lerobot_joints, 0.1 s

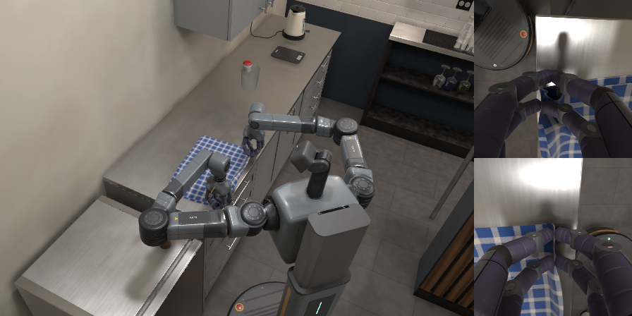R joints 95 25 -98 87 94 -84 -164, 692 -33 937, 1 0 -100, -70 -72 -1, 0, tips 22 -8 177, 22 11 177, -22 10 177, -22 -7 177. L joints 105 86 -108 133 -91 88 93, 392 253 939, 0 1 -100, 69 72 0, 0, tips 22 4 177, 22 -8 178, -22 -25 173, -22 -7 170. Torso joints 609. Camera -801 678 2449, 67 -28 -69, -33 -94 7
{"right_j1.pos": 94.6, "right_j2.pos": 25.4, "right_j3.pos": -98.0, "right_j4.pos": 87.4, "right_j5.pos": 94.1, "right_j6.pos": -83.9, "right_j7.pos": -164.4, "right_grip.pos": 0, "right_thumb_x.pos": 22.0, "right_thumb_y.pos": -7.7, "right_thumb_z.pos": 176.6, "right_index_x.pos": 22.1, "right_index_y.pos": 10.7, "right_index_z.pos": 176.9, "right_middle_x.pos": -22.1, "right_middle_y.pos": 10.3, "right_middle_z.pos": 177.4, "right_ring_x.pos": -22.1, "right_ring_y.pos": -6.5, "right_ring_z.pos": 177.1, "left_j1.pos": 105.4, "left_j2.pos": 86.0, "left_j3.pos": -107.9, "left_j4.pos": 132.6, "left_j5.pos": -91.2, "left_j6.pos": 87.6, "left_j7.pos": 92.6, "left_grip.pos": 0, "left_thumb_x.pos": 22.4, "left_thumb_y.pos": 4.0, "left_thumb_z.pos": 176.6, "left_index_x.pos": 22.1, "left_index_y.pos": -7.9, "left_index_z.pos": 178.0, "left_middle_x.pos": -22.1, "left_middle_y.pos": -24.7, "left_middle_z.pos": 172.8, "left_ring_x.pos": -22.1, "left_ring_y.pos": -6.5, "left_ring_z.pos": 170.0, "t1.pos": 609.1}

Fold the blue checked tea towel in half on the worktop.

{"right_j1.pos": 94.5, "right_j2.pos": 25.8, "right_j3.pos": -98.1, "right_j4.pos": 88.1, "right_j5.pos": 94.0, "right_j6.pos": -84.0, "right_j7.pos": -164.3, "right_grip.pos": 0, "right_thumb_x.pos": 22.0, "right_thumb_y.pos": 23.3, "right_thumb_z.pos": 158.8, "right_index_x.pos": 22.1, "right_index_y.pos": -33.5, "right_index_z.pos": 149.0, "right_middle_x.pos": -22.1, "right_middle_y.pos": -33.6, "right_middle_z.pos": 148.6, "right_ring_x.pos": -22.1, "right_ring_y.pos": 37.5, "right_ring_z.pos": 147.6, "left_j1.pos": 105.1, "left_j2.pos": 86.0, "left_j3.pos": -108.0, "left_j4.pos": 133.0, "left_j5.pos": -91.2, "left_j6.pos": 87.2, "left_j7.pos": 92.9, "left_grip.pos": 0, "left_thumb_x.pos": 22.3, "left_thumb_y.pos": -26.8, "left_thumb_z.pos": 157.7, "left_index_x.pos": 22.1, "left_index_y.pos": 37.9, "left_index_z.pos": 146.3, "left_middle_x.pos": -22.1, "left_middle_y.pos": 5.0, "left_middle_z.pos": 159.9, "left_ring_x.pos": -22.1, "left_ring_y.pos": -31.9, "left_ring_z.pos": 151.0, "t1.pos": 609.0}
